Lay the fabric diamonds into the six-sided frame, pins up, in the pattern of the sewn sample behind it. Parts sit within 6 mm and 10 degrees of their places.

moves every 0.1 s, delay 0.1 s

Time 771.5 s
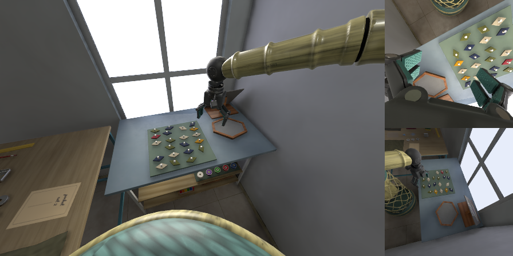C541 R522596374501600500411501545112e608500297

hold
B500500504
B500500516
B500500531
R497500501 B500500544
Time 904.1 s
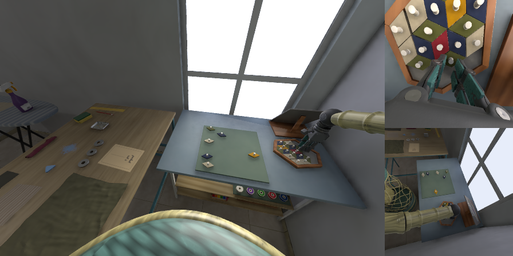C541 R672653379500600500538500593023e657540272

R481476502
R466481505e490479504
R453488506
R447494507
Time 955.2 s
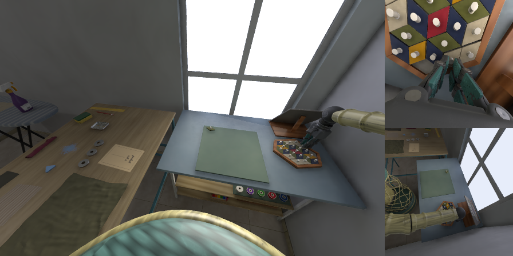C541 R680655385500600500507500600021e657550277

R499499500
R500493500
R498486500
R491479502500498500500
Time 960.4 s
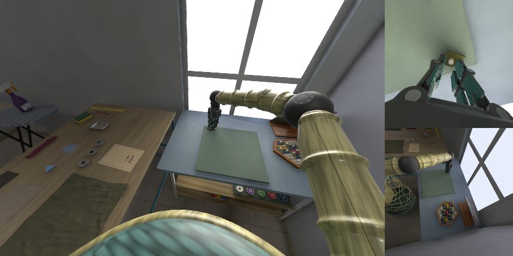C541 R536656433500600500435500576023e586555332

R500499499500500500477
hold
R500500500
hold
R499499500
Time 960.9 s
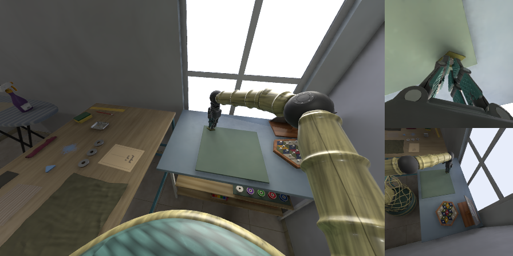C541 R536656433500600500435500576009e586555332

R499494500
R501487499
R506478497500503500500
R512472495500506500500
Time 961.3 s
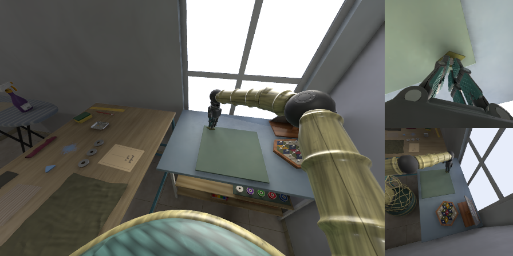C541 R536653433500600500435500576010e586553331

R525474490500508500500
R538479485500509500500e530475483
R545488482500509501500e534478481
R546495481499509501500
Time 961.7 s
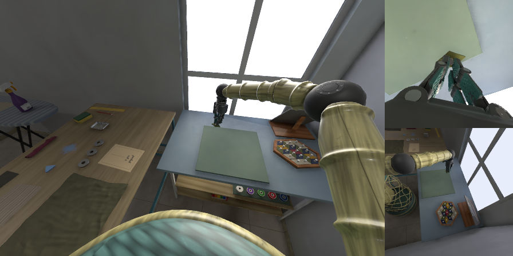C541 R547642428501600501445500583010e596543326

R546499481499510500500
R547500482499510500500
R548500481500509500500
R548499481500509500500e529490479
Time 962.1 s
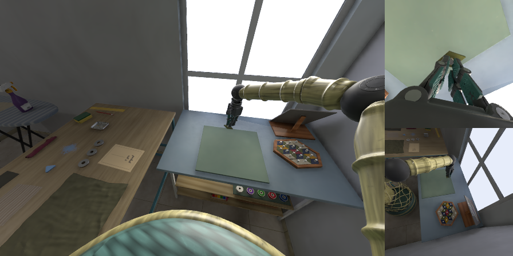C541 R568641420500600500458500591010e611538317

R548499481499510500500
R547500481499510499500
R547500481500509499500
R547500481500509500500
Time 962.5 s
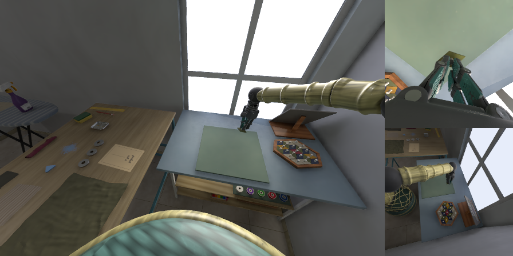C541 R589641411500600500471500596010e624534307

R546500481499509500500e523495478
R547500481499510500500e521494478
R546499481500510500500
R546499481500509500500
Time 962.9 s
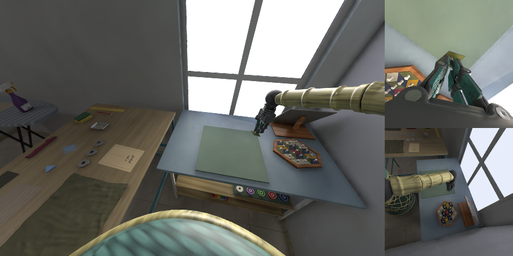C541 R610641403500600500486500599010e635532296

R547500481500509499500
R547500481500509499500
R546500481499509500500e517499478
R546500481499510500500
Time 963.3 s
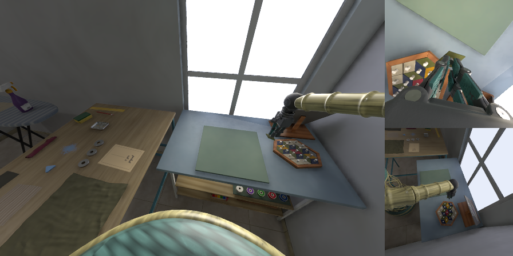C541 R631641394500600500500500600010e645532285

R546499481500510500500
R546500481500509500500
R546500481500509499500
R546500481500509499500
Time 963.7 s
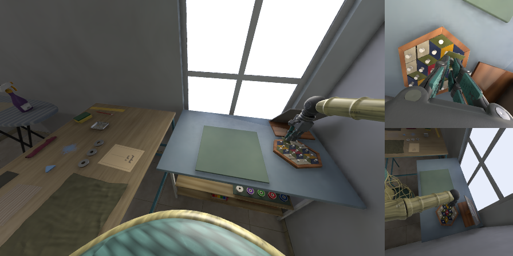C541 R652641386499600500514500599010e652533276

R546499481500510500500e511501483
R545501481500510500500e510503485
R545504482500509499500
R543509482499509499500
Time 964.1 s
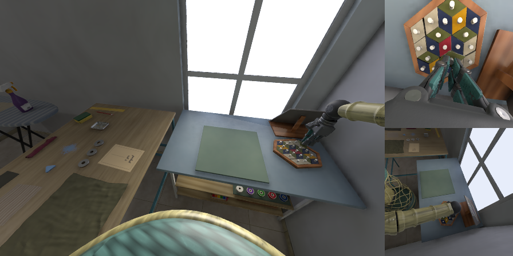C541 R672641377499600500529500596010e658534267

R533513486499509500500
R521516490500508500500
R510514495500505499500
R504510498500503499500
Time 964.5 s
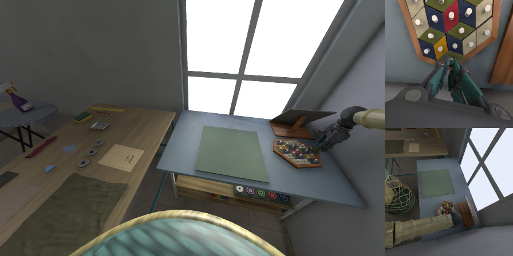C541 R687647371499600500542501591010e661540263

R500505500
hold
hold
hold
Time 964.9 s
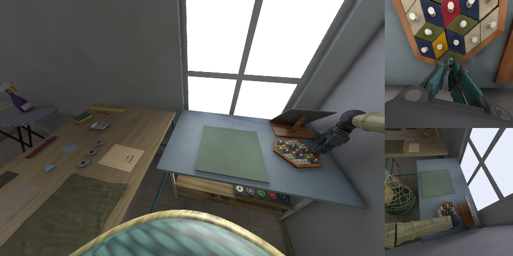C541 R688650370500600500544500590010e662541264

hold
hold
R498499502
hold
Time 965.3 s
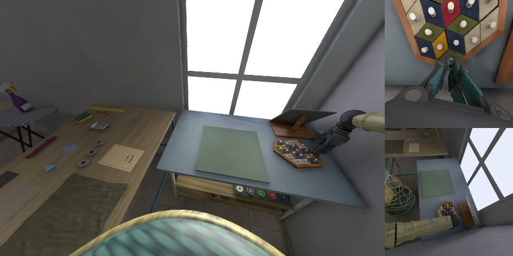C541 R688650370500600500544500590010e662541264

hold
R500499499
hold
R499500499
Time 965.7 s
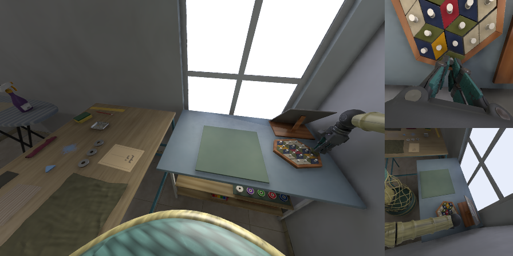C541 R688650370500600500544500590010e662541264

R499503499
R500506499
R500508500
R500509500
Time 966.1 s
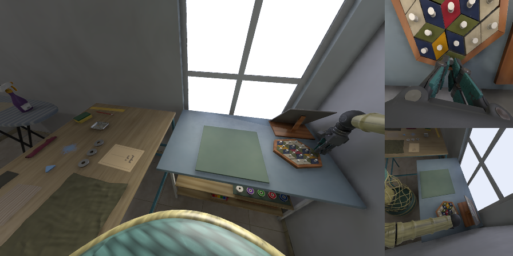C541 R688651370500600500544500590010e662542264

R499507500
R499504500
hold
R500500500500500500513
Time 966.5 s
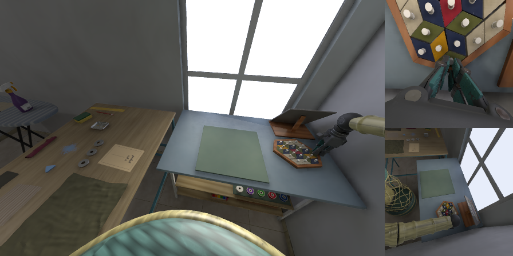C541 R688654370500600500544500590010e662543265

hold
hold
R499499500
R499498500
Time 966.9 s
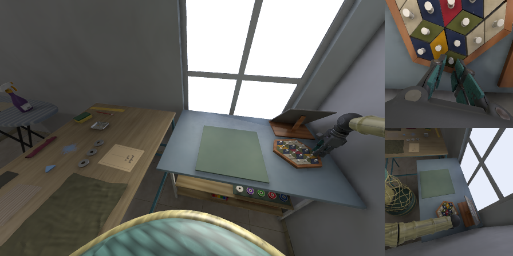C541 R688655370500600500544500590023e662544265

R499493500
R499486500
R498475500
R495466500500500500533e497480493
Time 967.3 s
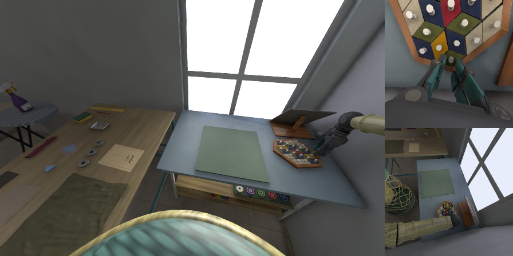C541 R688651370500600500544500590023e662542264

R489458500e495474492
R482455499500499500540
R475457499500499500538
R470462499500500500540
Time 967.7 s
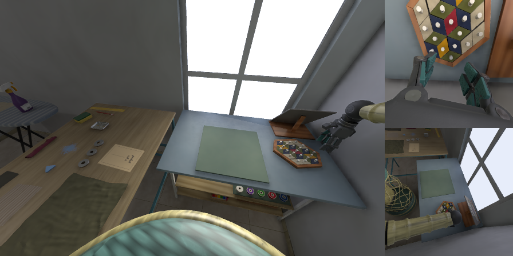C541 R684634370500600500543500590069e661532260

R471472499499500500531
R474480500
R481488500
R489493500
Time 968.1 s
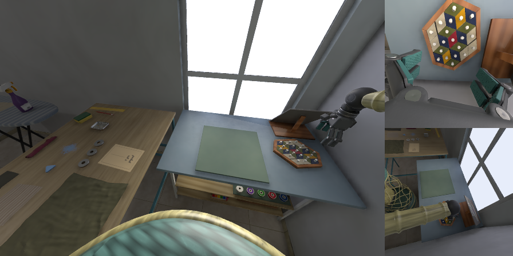C541 R672621369501600500543500590111e658523257

R495497499
hold
hold
R499500501
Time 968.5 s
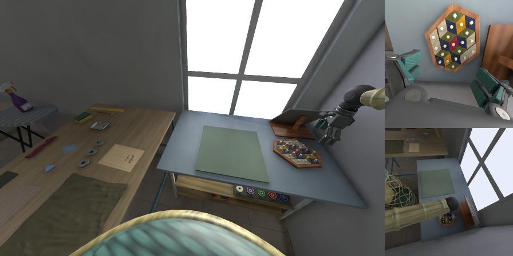C541 R669619369500600500543500590111e658521256

hold
hold
hold
hold
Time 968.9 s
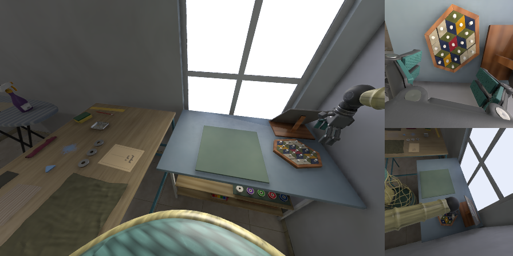C541 R668620369500600500543500590111e657521257

hold
hold
hold
hold
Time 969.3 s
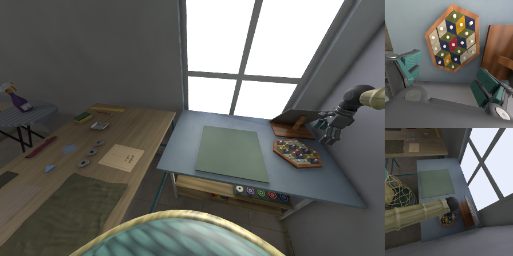C541 R669620369500600500543500590111e657521257

hold
hold
hold
hold
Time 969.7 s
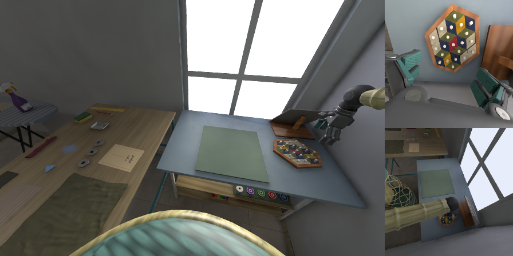C541 R669620369500600500543500590111e657521257

done
